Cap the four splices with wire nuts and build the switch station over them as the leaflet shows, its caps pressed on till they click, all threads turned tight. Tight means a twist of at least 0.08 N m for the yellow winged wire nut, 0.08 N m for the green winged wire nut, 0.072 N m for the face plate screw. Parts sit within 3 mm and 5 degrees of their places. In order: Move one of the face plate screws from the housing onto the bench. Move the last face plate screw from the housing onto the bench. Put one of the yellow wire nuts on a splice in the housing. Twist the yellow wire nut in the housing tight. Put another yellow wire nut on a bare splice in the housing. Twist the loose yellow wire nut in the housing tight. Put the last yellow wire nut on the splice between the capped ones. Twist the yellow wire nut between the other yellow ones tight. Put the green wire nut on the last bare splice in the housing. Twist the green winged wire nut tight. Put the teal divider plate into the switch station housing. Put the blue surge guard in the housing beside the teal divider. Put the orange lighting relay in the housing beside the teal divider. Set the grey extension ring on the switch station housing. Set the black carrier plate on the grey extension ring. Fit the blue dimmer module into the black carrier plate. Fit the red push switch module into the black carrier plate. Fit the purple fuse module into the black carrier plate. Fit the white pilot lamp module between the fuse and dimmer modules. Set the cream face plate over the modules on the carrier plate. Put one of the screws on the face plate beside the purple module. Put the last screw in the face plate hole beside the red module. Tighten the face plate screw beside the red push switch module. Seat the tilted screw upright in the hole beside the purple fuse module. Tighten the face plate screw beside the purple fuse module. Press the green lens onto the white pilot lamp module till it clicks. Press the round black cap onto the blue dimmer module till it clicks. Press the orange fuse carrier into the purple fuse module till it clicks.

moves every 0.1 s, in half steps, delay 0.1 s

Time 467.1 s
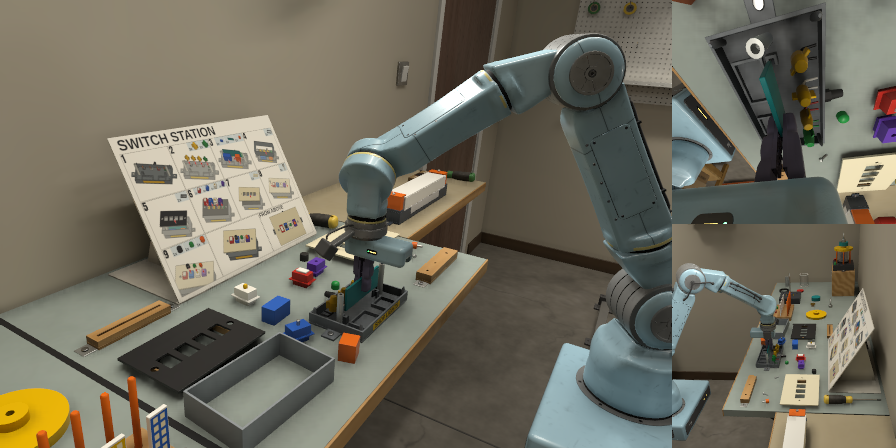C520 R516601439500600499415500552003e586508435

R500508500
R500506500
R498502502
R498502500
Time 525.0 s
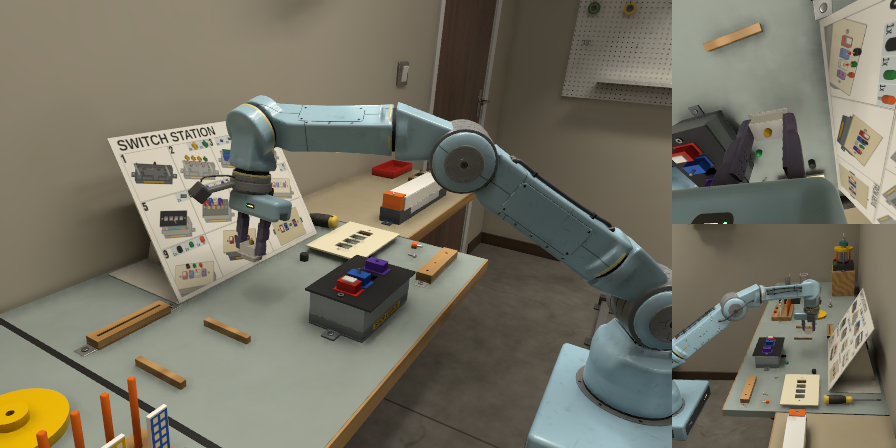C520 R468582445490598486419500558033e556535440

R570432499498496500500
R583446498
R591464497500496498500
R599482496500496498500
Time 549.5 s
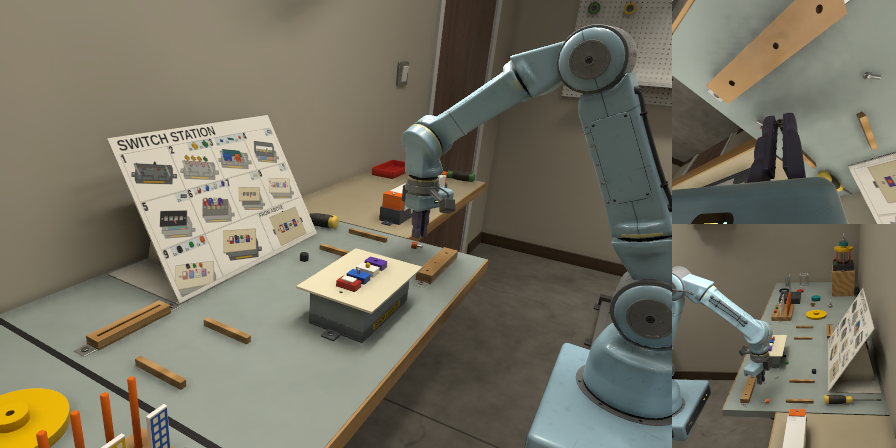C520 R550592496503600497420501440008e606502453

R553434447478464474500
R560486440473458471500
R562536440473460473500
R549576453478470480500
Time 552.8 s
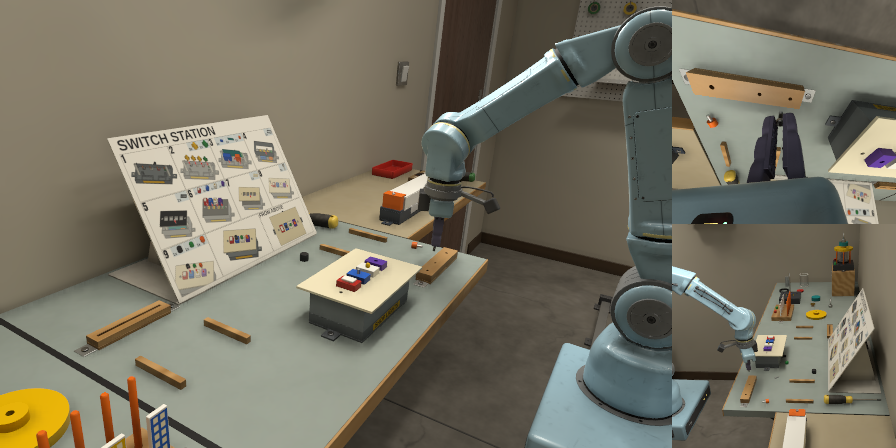C520 R550591472499600500500500400008e615498443

R434478451500414500500
R436480454500416500500
R434486451500416500500
R436490454502418500500
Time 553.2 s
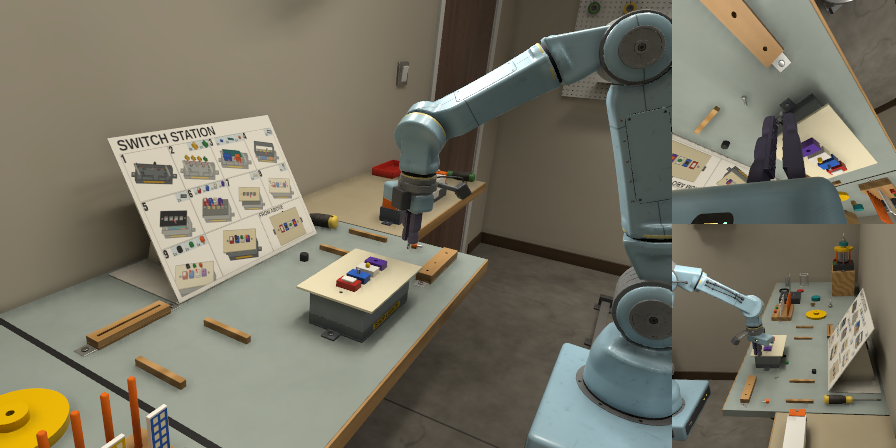C520 R536587461499600500560500420008e608500444

R444498458502434500500
R455506465500452500500
R476506482498476500500
R492502495500492502500
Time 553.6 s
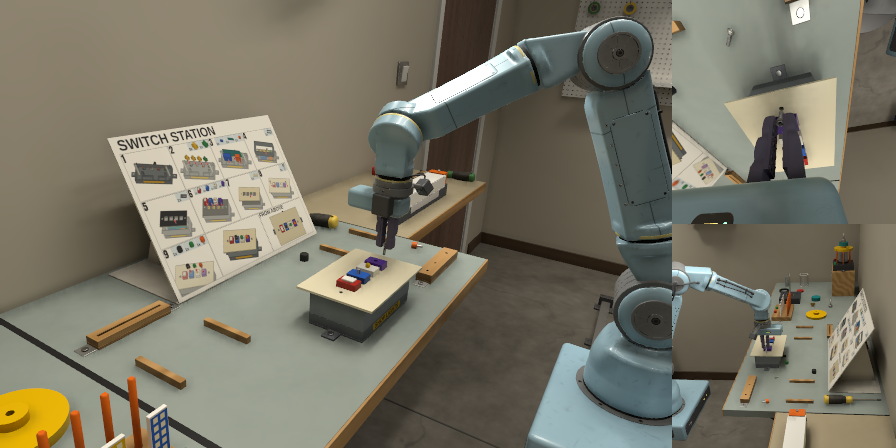C520 R526587454500600500585500448008e601502446

hold
R502500500500500500500
R500502500
hold
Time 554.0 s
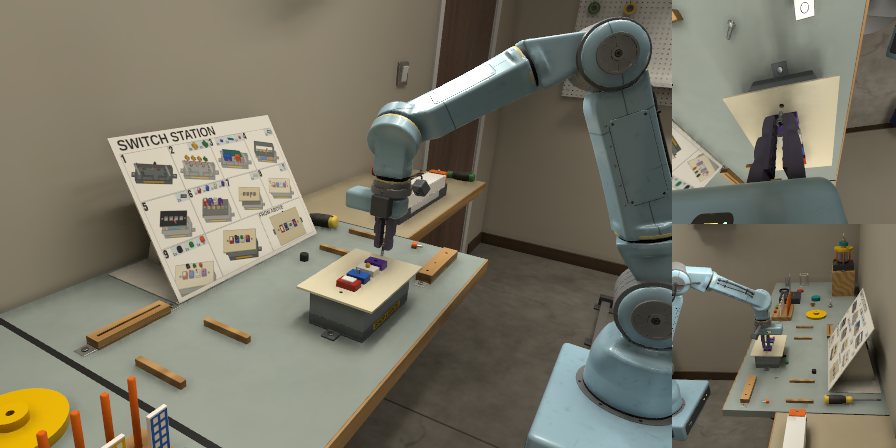C520 R527587454499600500586501448008e601502446

hold
hold
R502502500507500495500
R504506500513500491500
R502508500
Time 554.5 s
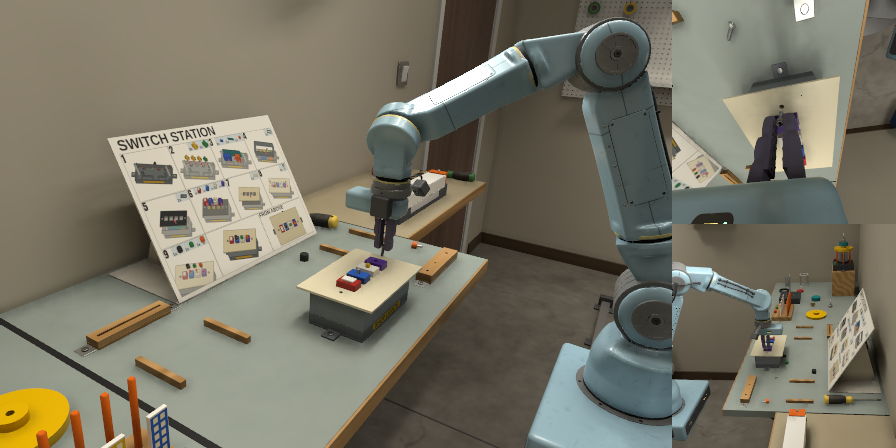C520 R527588454501600503586501448008e600502445

R502506500
hold
hold
R500500500
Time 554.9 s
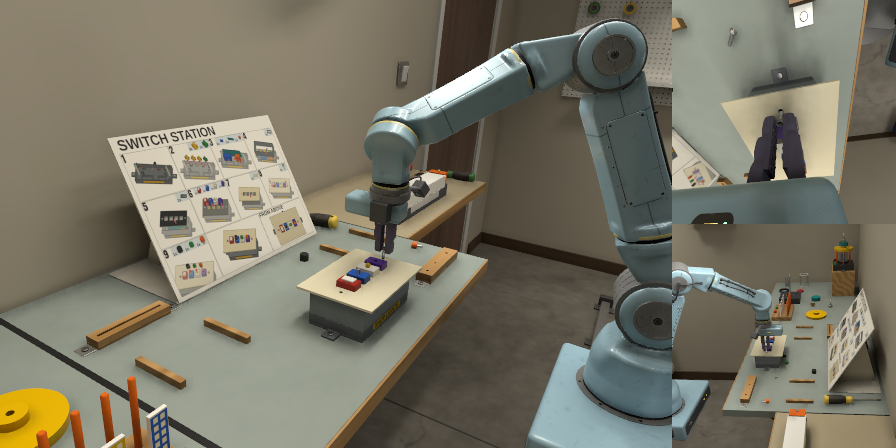C520 R527589454503600506586501448008e600503445

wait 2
R500502500500500498500
R500504498
R500506498
R500506500502500500500
hold
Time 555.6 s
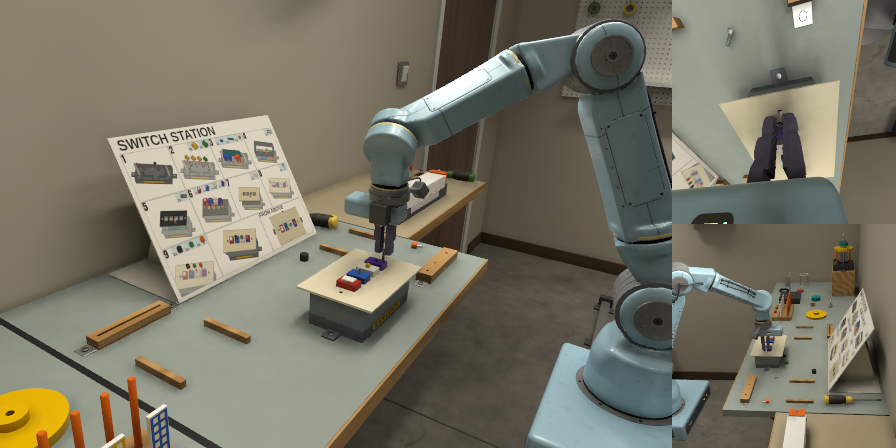C520 R527590454504600506586500448008e599503445

R500504500
R502504500
R502504500
R500504500
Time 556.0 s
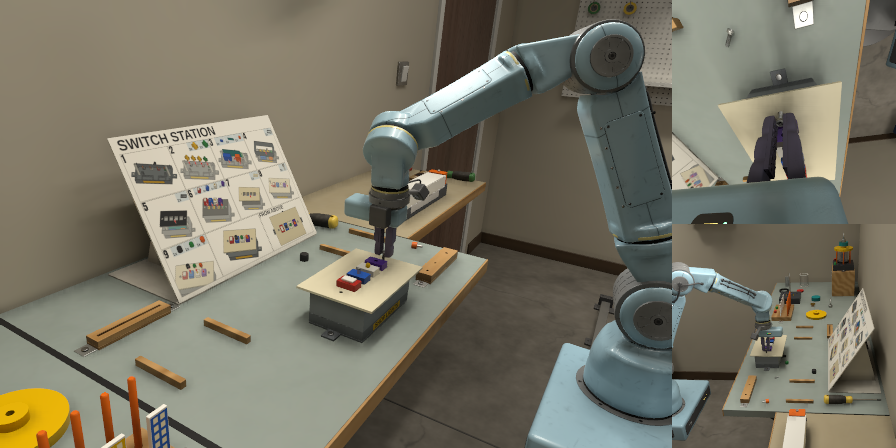C520 R527591454504600507586500448008e599503445

R500504500
R500504500
hold
hold
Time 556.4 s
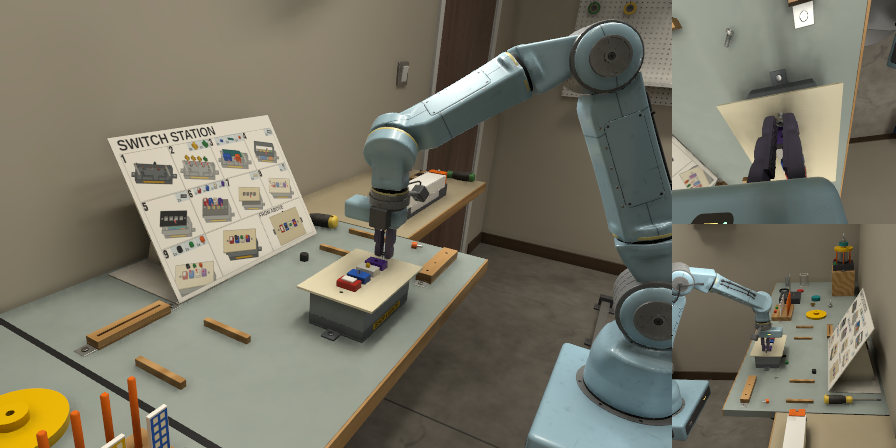C520 R527591454503600507586501448008e599503445

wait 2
R500510500
R500518500500500500510
R500518500498500500505
hold
R500500500500500500500
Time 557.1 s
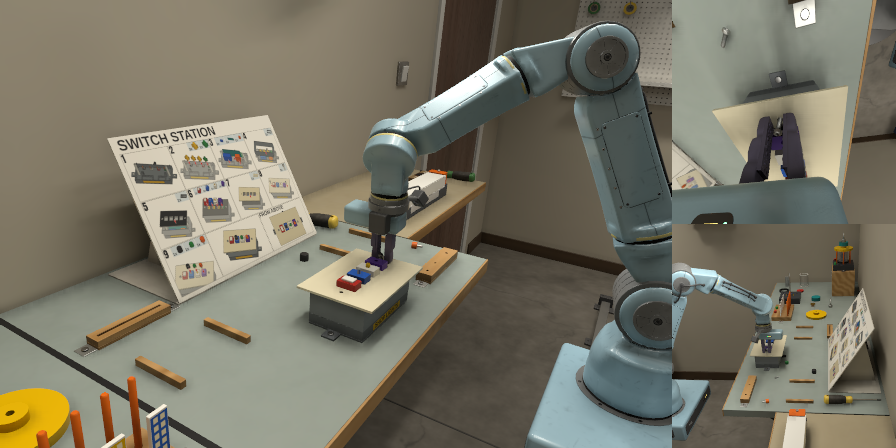C520 R527593454503600506586500448013e598504446

R500498500
R500490500
R502478498
R500468498
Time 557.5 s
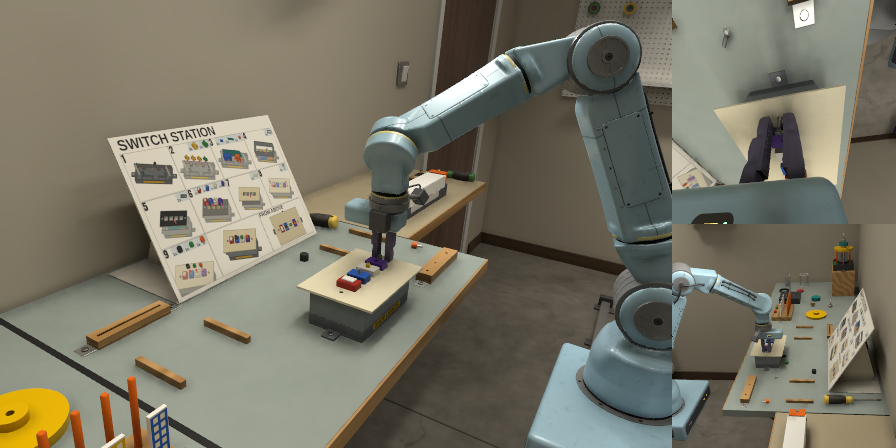C520 R527591454503600507586501448013e599503445

R502466502500504500503
R502476518500516502500
R504494539498534504500
R504516561495556506500
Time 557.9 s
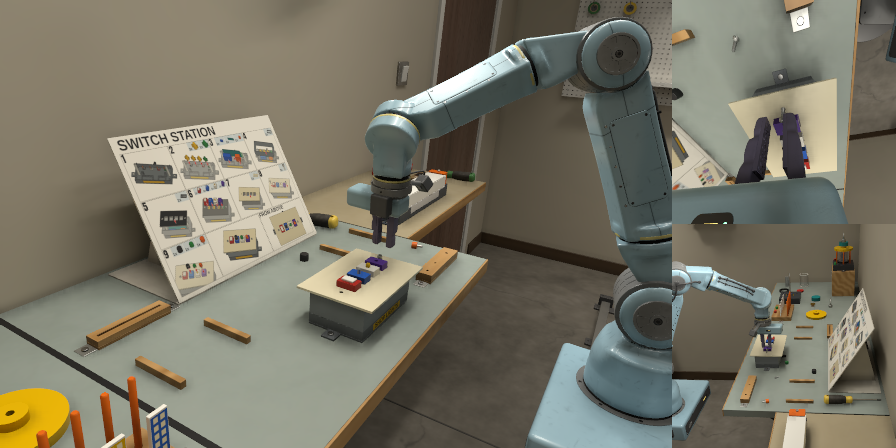C520 R528586458503600506578501438016e601502446

R505536573495572506500
R506554577493576505500
R507564571493570505500
R505564553498548504500
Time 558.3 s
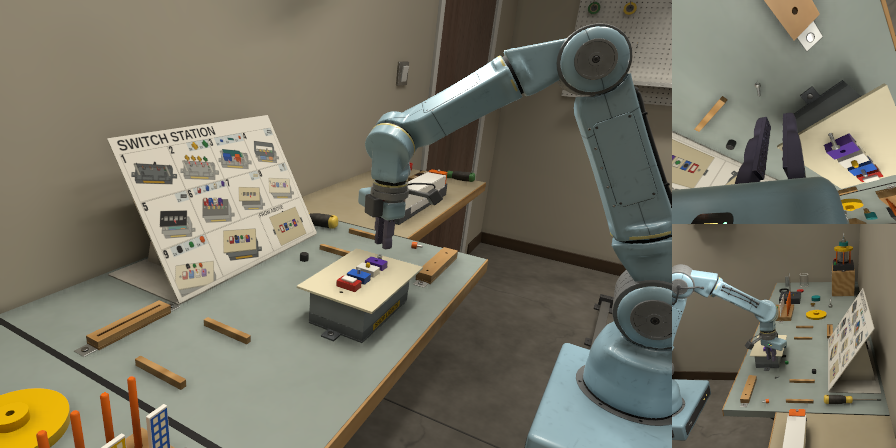C520 R529597474500600500535500406016e597505452

R501556530500526502500
R501532512500510500500
R502510504
R500500500
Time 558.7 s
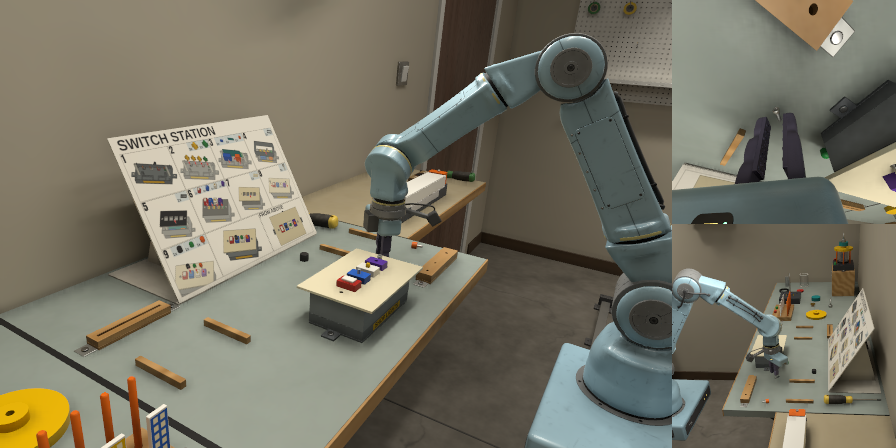C520 R529605478500600500524500403016e594507455

hold
hold
hold
R498512500
R498524500500502502500
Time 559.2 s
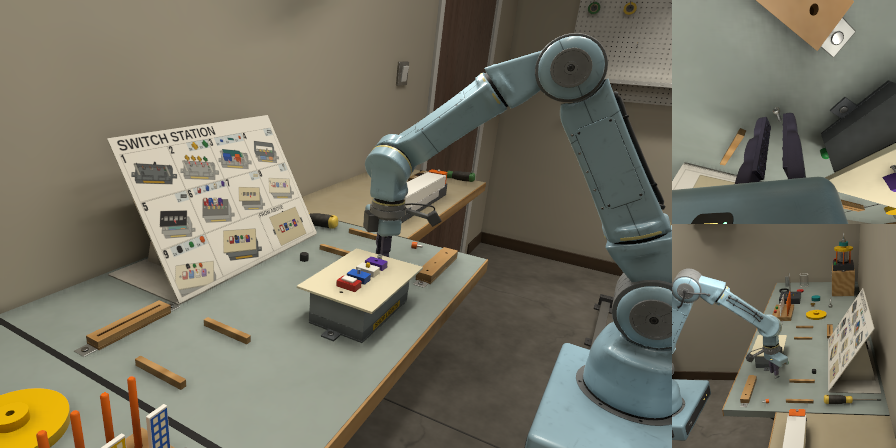C520 R529605478500600500524500403016e593508455

R498530502
R498526502500502500500
R498516504
R498506504500500500484
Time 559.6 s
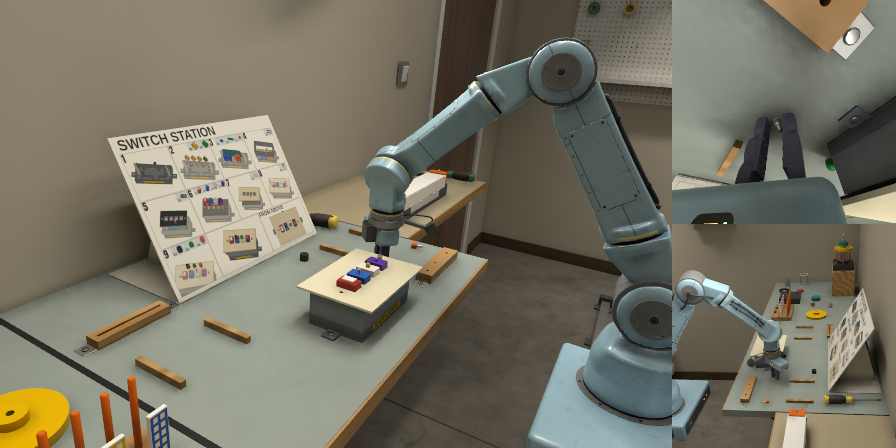C520 R529611478499600500523500403016e590510457

R500500504
hold
hold
hold
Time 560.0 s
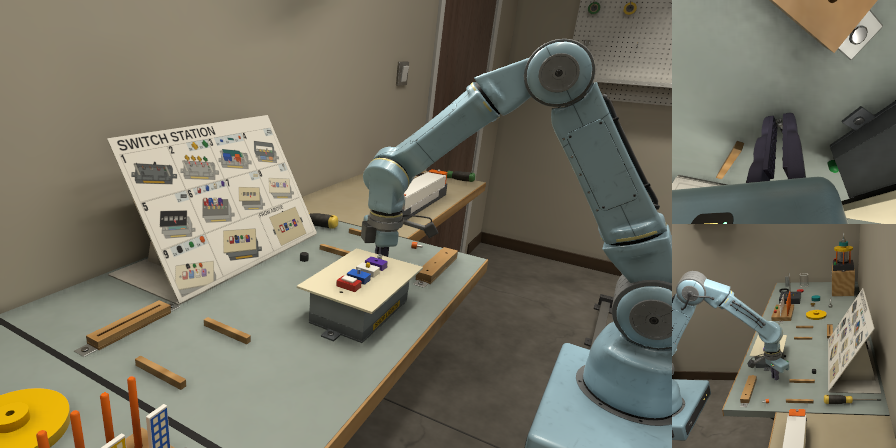C520 R529611479499600500523500403008e590510457

hold
hold
R500490500
R500478500
R502462498500502500500
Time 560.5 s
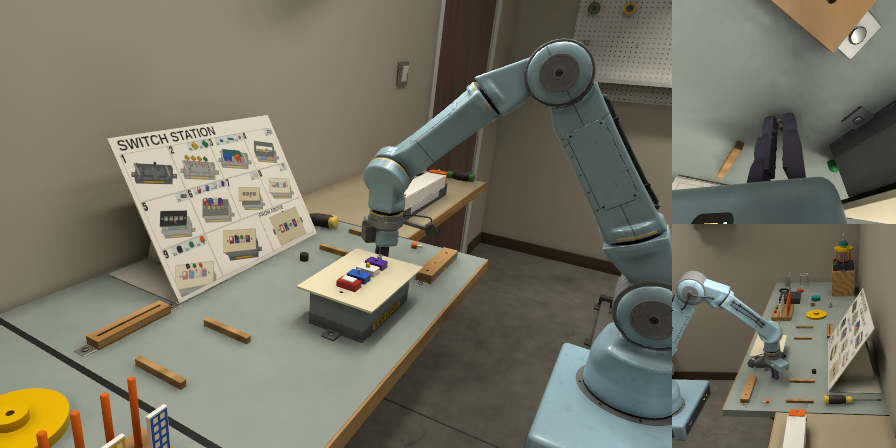C520 R529609479499600500523500403008e591509456

R504446498
R513426495498508496500
R523416490495516491500
R542416480493528487500
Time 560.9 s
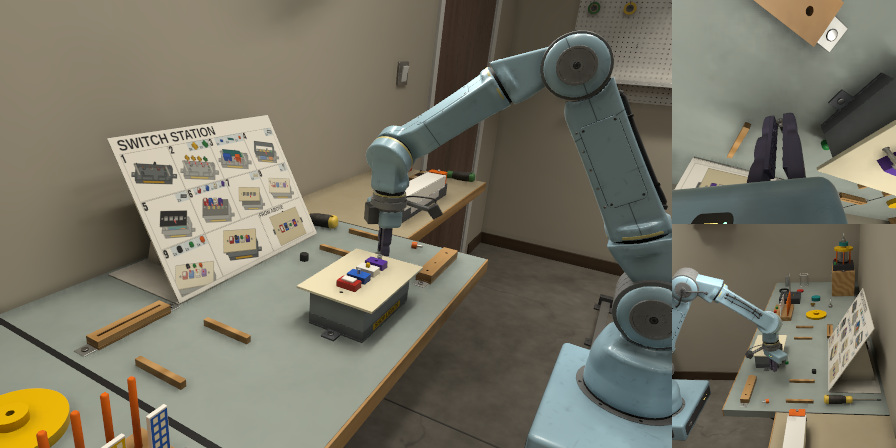C520 R530596478501600499518499402008e598505452

R559426474492542479500
R571456469491556471500
R580488464491564467500
R580526466495558467500
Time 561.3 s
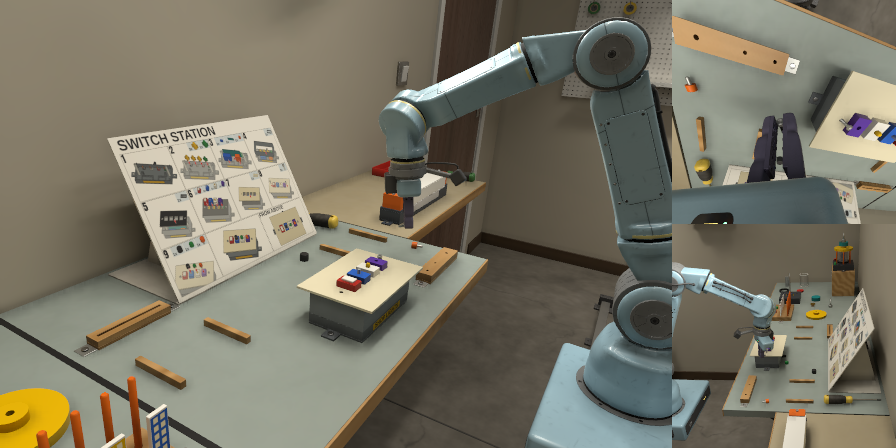C520 R544583472515598490483493402008e606501447

R571558469497550468500
R551580477498536476500
R534588485500524484500
R519578492501512492500
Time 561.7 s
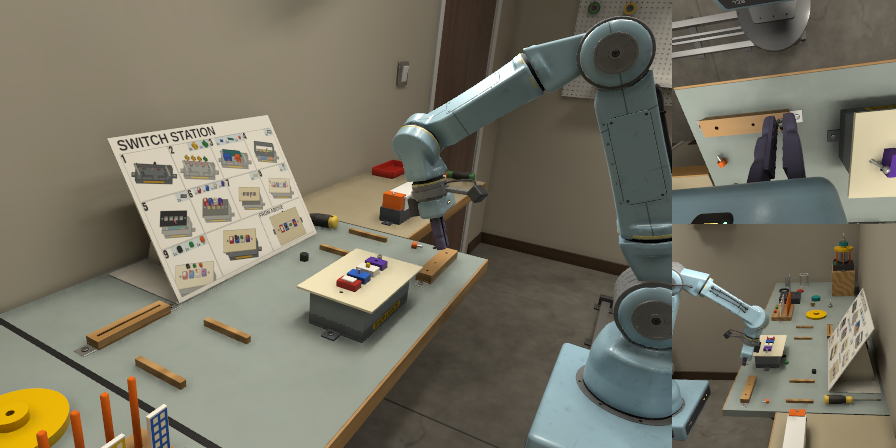C520 R557596466530594481451498413008e602502448

R508562497
R504534498
hold
R500500500
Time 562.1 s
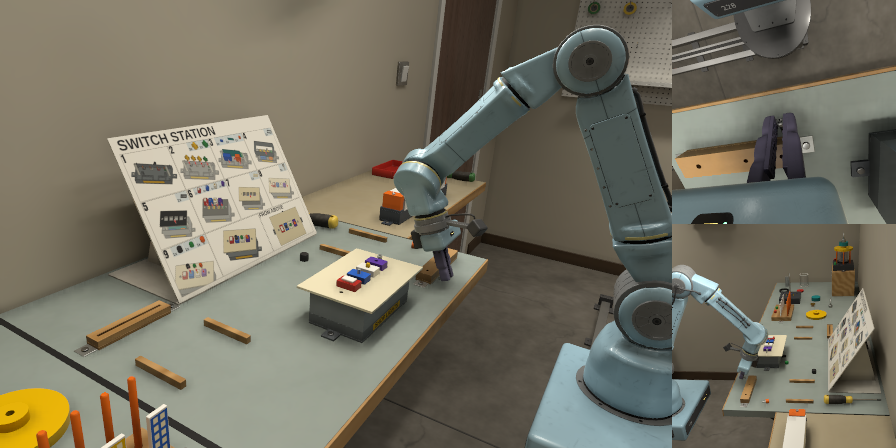C520 R559607465531593480448499415008e598504450

hold
hold
hold
R493500505
R487498509
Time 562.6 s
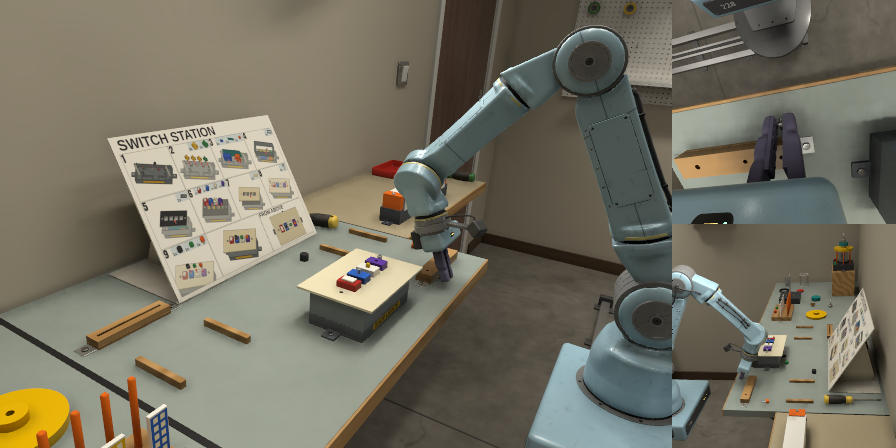C520 R559607466531593480448499415008e598504451

R489494507505500509500
R491490505512500517500
R494488503514500521500
R491490505514500521500
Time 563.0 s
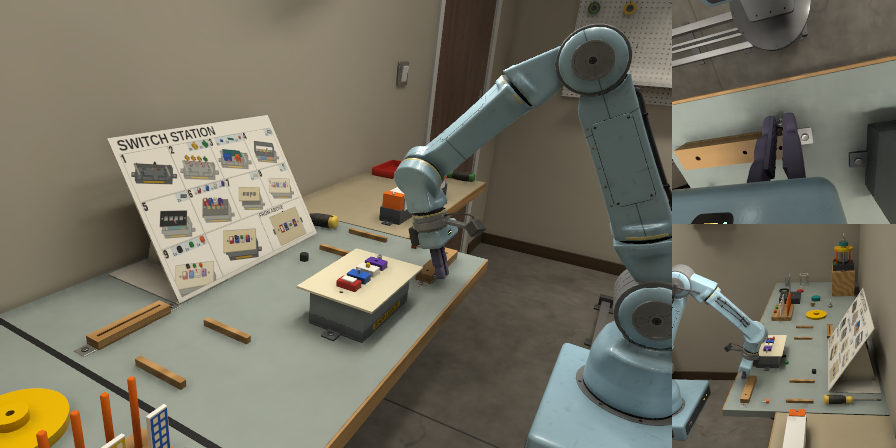C520 R557606467524596485448500415008e602502448

R489490507514500523500
R487492507514500523500
R487494507514500523500
R489494507512500521500
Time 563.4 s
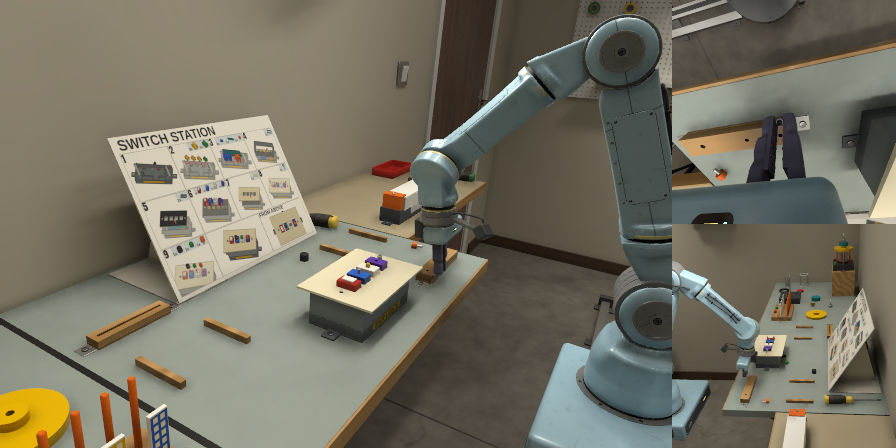C520 R555604468508600495448499415008e609499444

R493496505509500513500
R498496502
R502490498
R506480497
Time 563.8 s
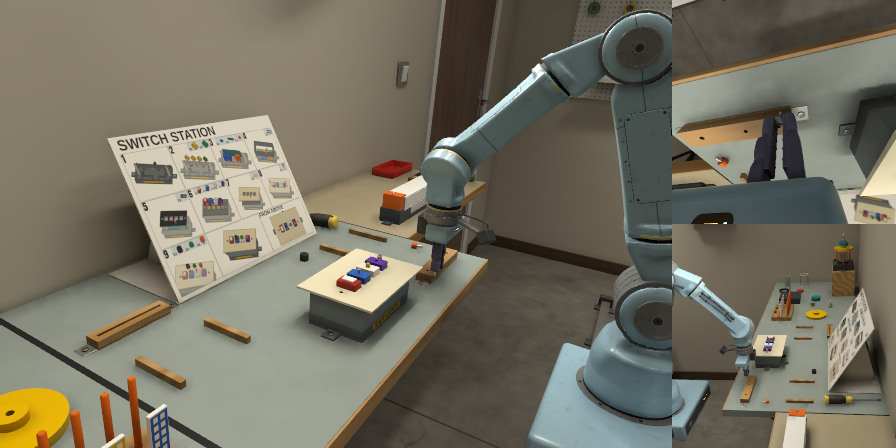C520 R554603469500600500448500415008e612498443

R503462492500502500500
R493446489500506500500
R474432477498518500500
R457426466498532500500
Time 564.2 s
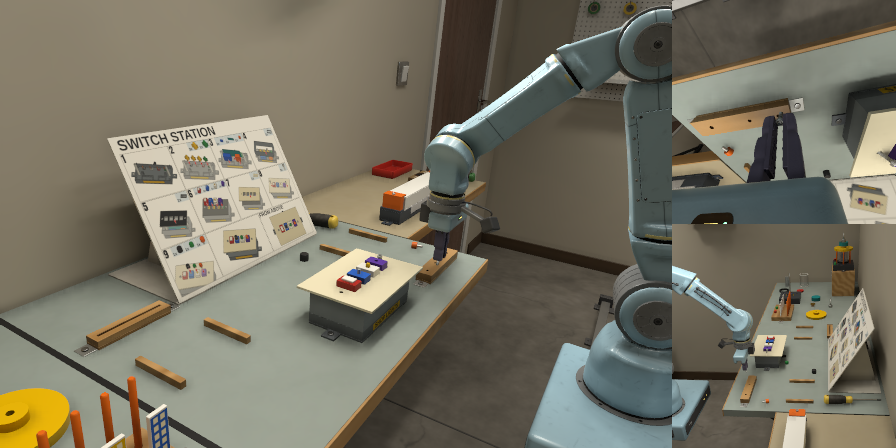C520 R553593467499600500445500417008e617497439

R442432452500548500500
R435446443500560500500
R428460437498570500500
R424472434498574500500
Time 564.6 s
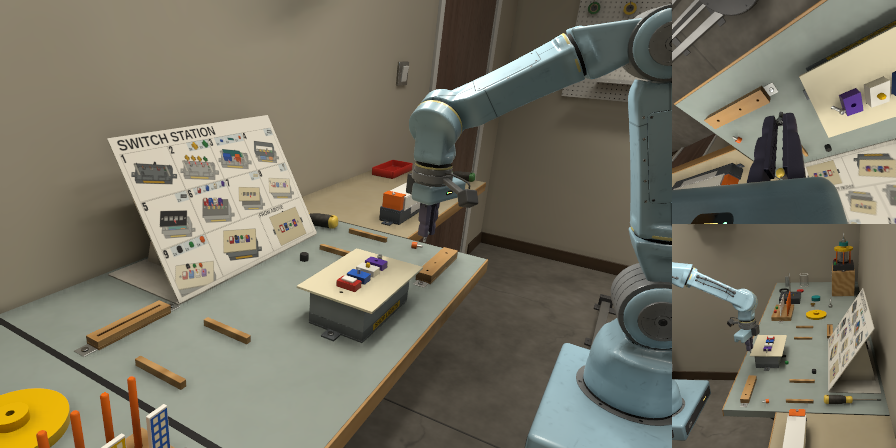C520 R541580456499600500418499443008e613497437

R420482432500578500500
R420492432500578500500
R422500432500578500500
R422510432500576502500
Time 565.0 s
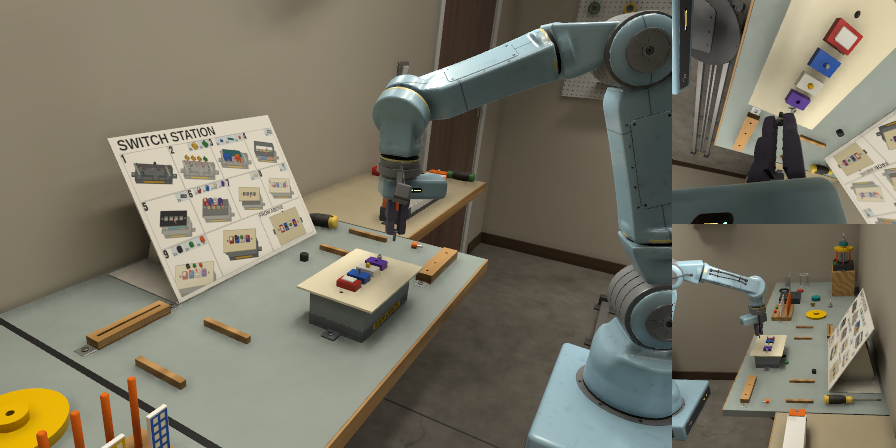C520 R524576441500600500400500498008e600501434

R422524434500574502500
R429536441498564502500
R446546454498544502500
R471546473500522500500
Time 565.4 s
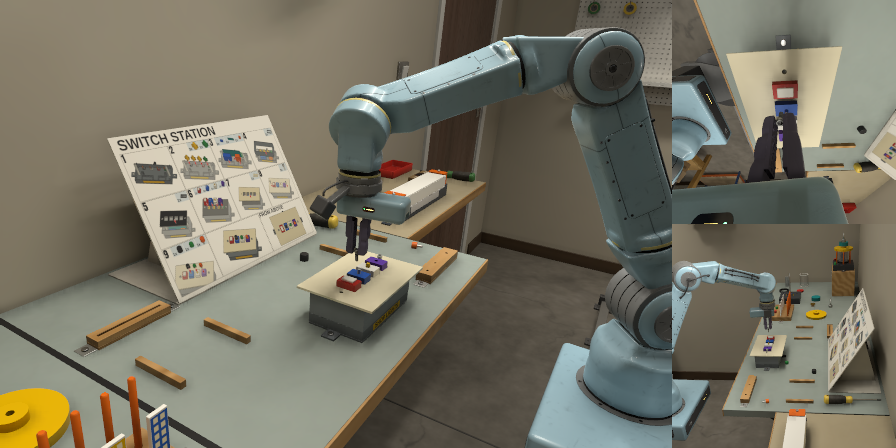C520 R508582427500600499411500546008e586508429

R489530491500508500500
R496510500
hold
hold
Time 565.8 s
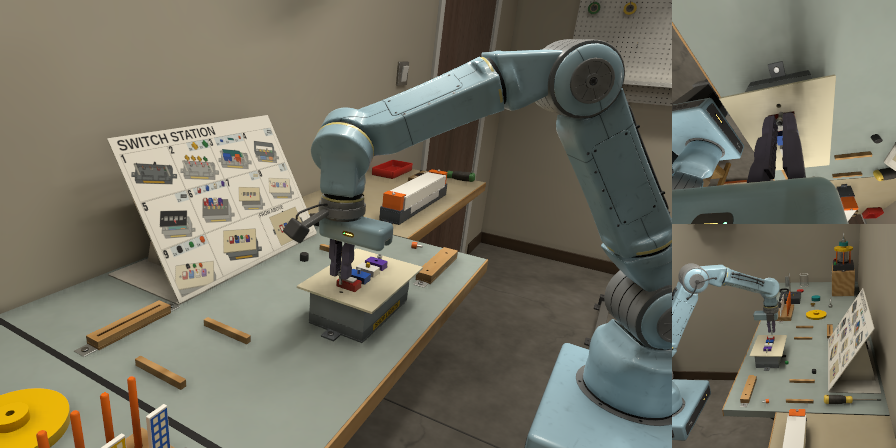C520 R506587425500600499414500552008e583510428

hold
R502506500487500509500
R502510498474500516500
R504510500470500519500
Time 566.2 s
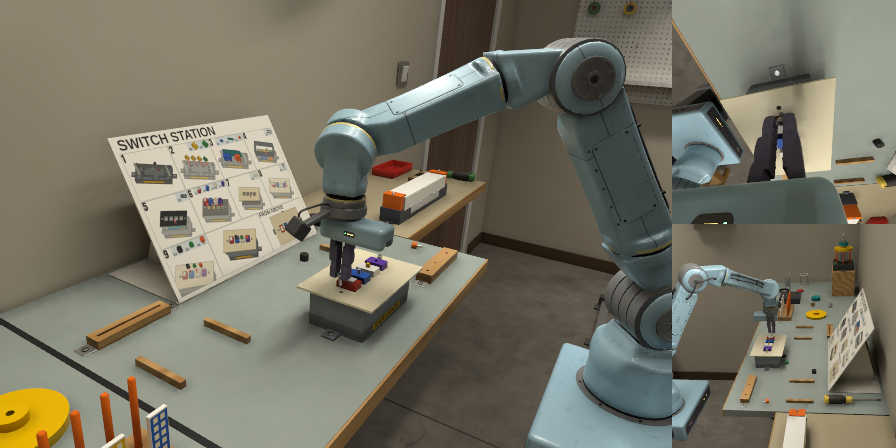C520 R506588424494599490414500552008e585508431

R504510498470500517500
R502508500481500510500
R500506502
hold
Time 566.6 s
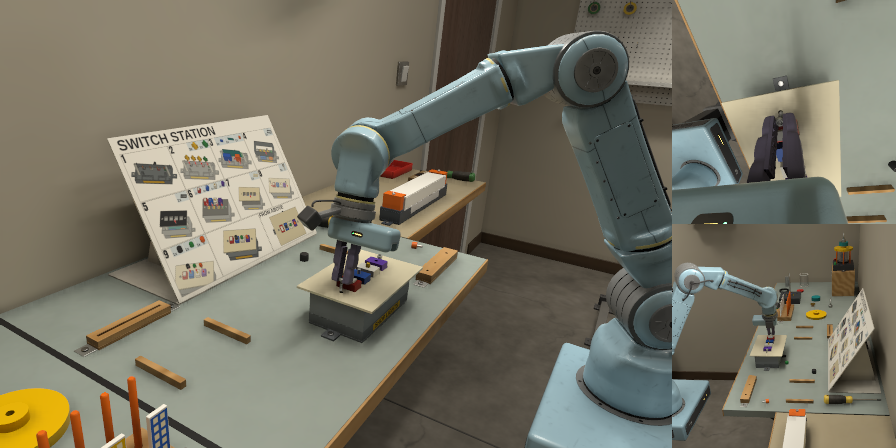C520 R506590424486596476415500552008e588507435

hold
R500500500
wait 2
R500498498
R500498498500500502500
R500500498
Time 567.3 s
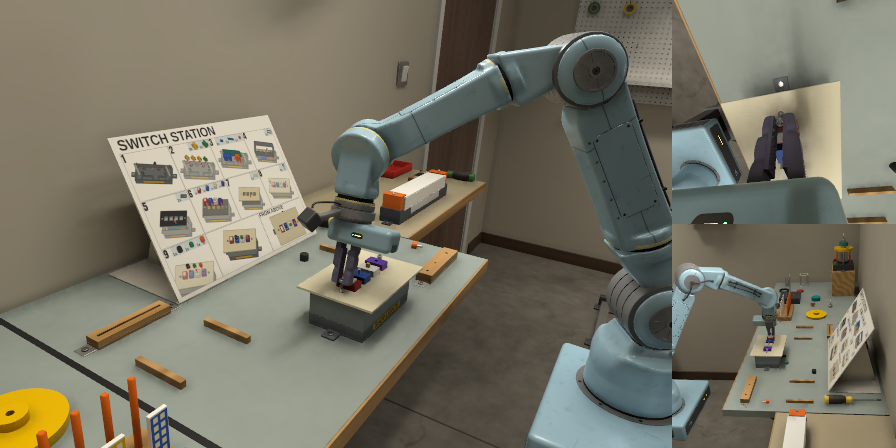C520 R506590424486596477415500552008e588507435

R500504500
R498506500
hold
R498508500
R498510500
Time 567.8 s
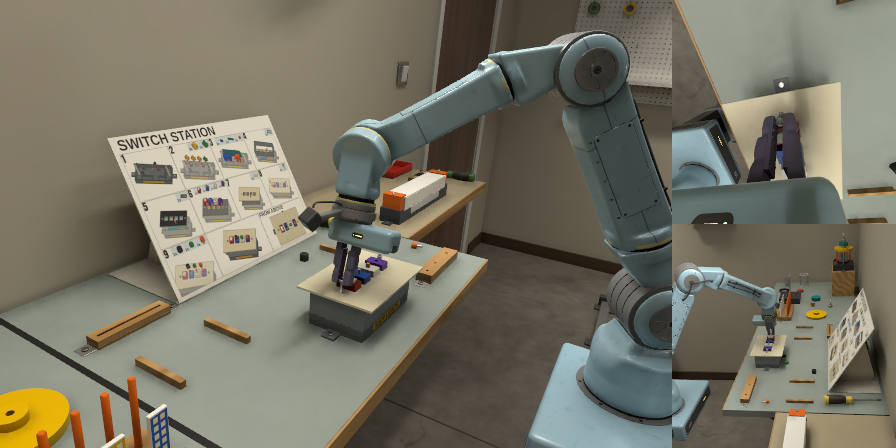C520 R506590424485596476415500552008e588507435

R498512500
hold
R498514500
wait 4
R498508500
R498504500
R500498500
R500494500
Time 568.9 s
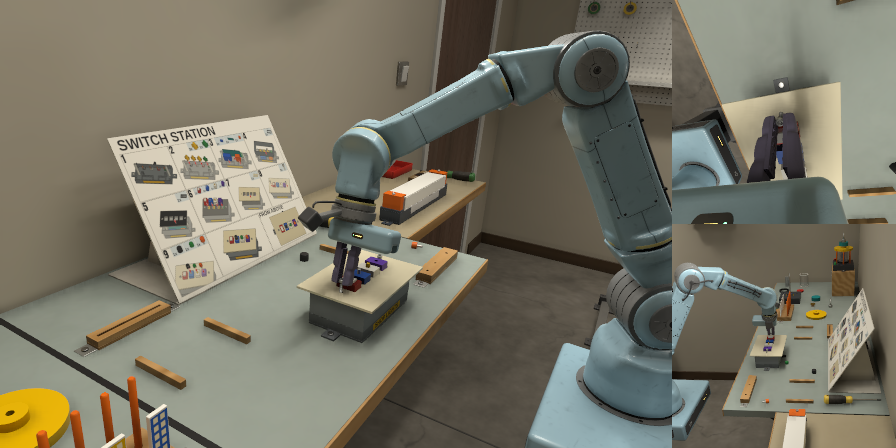C520 R506590424485596476415500552008e588507435

hold
R498500500
hold
hold
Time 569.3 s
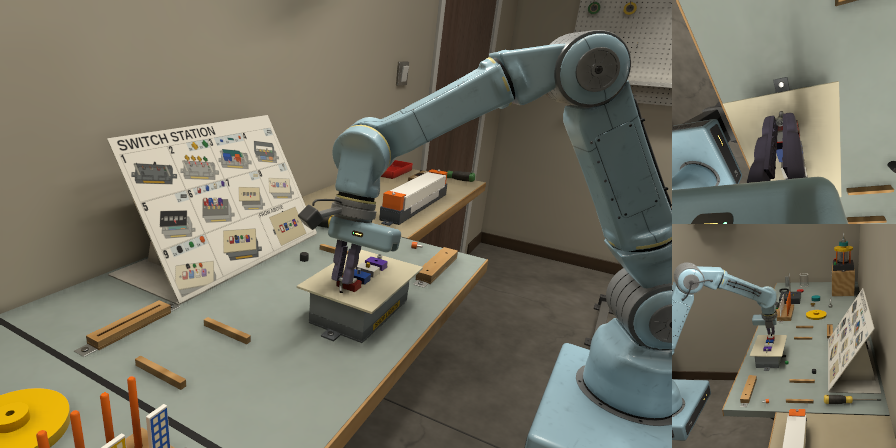C520 R506589424485596476415500552008e588507435

hold
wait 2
R502502500507500495500
R502502500513500489500
R500504500
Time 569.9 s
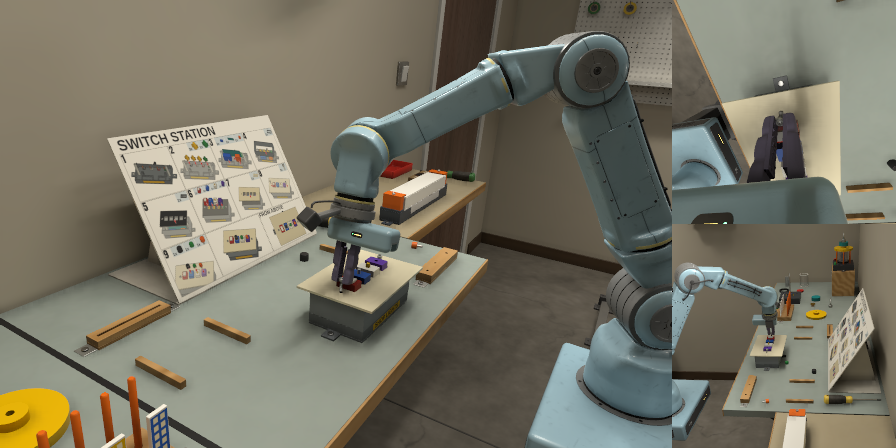C520 R506590424489598481414501552008e587507434

R500506500
R500506500500500498500
hold
R500502500
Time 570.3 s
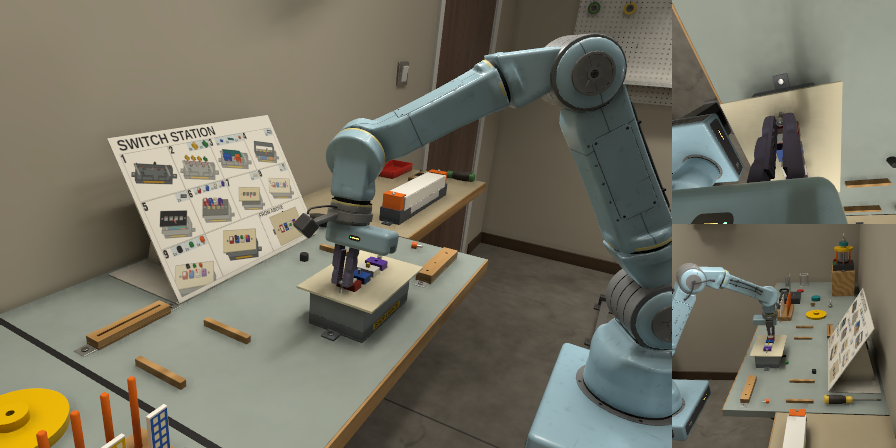C520 R506591424491598482415501552008e586508433

R502504500
R500506500
hold
R500502500
